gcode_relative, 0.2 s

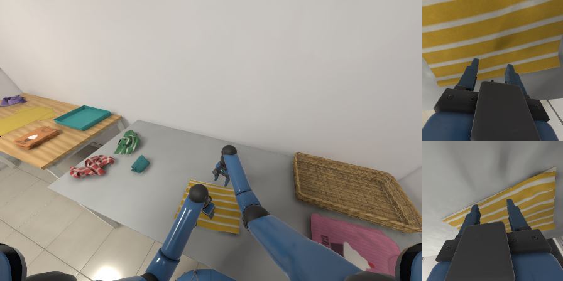R 577 -61 855, -15 14 -98, -54 -84 -4, 58. L 401 24 856, 8 -11 -99, -56 -83 4, 58. Base. Head 0 42. Camera 114 0 1601, 74 0 -67, 0 -100 0

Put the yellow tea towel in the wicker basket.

T1 G91 G1 X-5.3 Y9.0 Z-2.3 A-1.4 B-0.9 C7.6 S57.9
T2 G91 G1 X-16.6 Y-5.4 Z-1.2 A0.9 B-0.3 C8.2 S57.5
